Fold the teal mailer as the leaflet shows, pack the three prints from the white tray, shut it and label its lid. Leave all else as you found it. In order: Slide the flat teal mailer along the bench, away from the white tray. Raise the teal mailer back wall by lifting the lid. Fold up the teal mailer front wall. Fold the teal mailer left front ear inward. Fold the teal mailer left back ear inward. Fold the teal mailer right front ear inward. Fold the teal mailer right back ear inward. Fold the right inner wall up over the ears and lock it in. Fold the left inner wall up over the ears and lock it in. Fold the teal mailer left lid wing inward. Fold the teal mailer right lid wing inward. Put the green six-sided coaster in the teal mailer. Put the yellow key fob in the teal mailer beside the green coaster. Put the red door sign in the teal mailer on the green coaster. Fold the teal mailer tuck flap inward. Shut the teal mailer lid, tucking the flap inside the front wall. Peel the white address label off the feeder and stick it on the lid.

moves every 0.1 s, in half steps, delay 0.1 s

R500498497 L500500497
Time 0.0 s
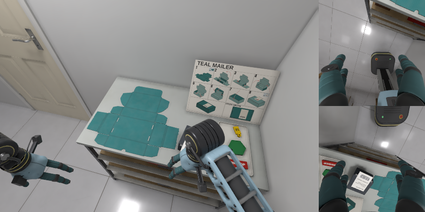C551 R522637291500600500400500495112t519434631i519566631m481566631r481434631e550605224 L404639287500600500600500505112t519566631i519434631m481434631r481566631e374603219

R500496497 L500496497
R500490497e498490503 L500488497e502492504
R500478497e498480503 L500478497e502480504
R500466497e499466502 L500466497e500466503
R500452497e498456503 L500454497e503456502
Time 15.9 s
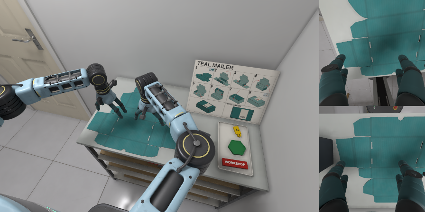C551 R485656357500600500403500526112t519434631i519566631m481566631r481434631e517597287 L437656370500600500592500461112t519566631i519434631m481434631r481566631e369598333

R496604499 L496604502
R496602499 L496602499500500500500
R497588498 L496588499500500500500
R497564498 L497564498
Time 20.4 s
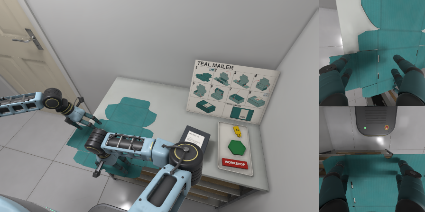C551 R443680311500600500403500526112t518434631i519566631m481566631r481434632e515612287 L407672359539592500589463474091t518554632i519446632m481446632r481554632e322607321

R499500494 L468490558499478443500i500501500m500501500r500499500
L480494559499478443500t500491499i500512499m500513499r500488499
L489496561500478444500t500500499i500499499m500499499r500501499
R501508498 L502500560499480446500t500491500i500513499m500513499r500487499
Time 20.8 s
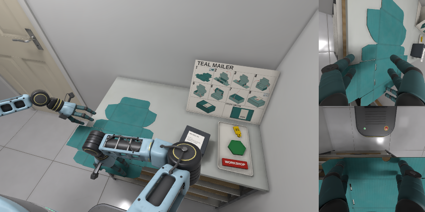C551 R442680310500600500403500526112t518434631i519566631m481566631r481434632e514612287 L403670369566575505575436485071t518545632i519457632m481457632r481543632e314609314

R501522498 L510504561499480446500t500499500i500499499m500499499r500501499
R501534498 L523510561499480446500t500496500i500505499m500504499r500496499
R501538498 L532512562499480446500i500498500m500498500r500502500
R501530498 L535512554499480450500m500499500r500501500
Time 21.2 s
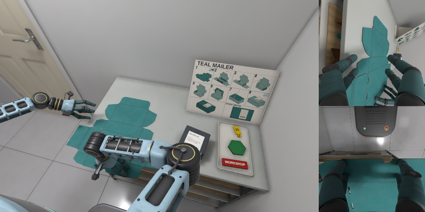C551 R442684310500600499403500526112t518434631i519566631m481566631r481434632e514614287 L405670380584552513553416492064t518542631i519461631m481460631r481540631e315617312

Rr500500499 L532510548500482456500i500498500
L540508526500494468500
L553504505501508481500
L568500487500522493500
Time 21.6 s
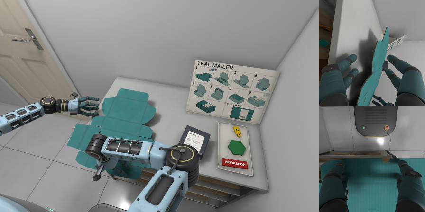C551 R442687310500600500403500526112t518434631i519566631m481566631r481434631e513615286 L410671387593531519533406496065t518541631i519459631m481459631r481541631e324628312

L579498478501528498500
L578498477502530501500
L572498478502528501500
R502484501 L552498483500520500500
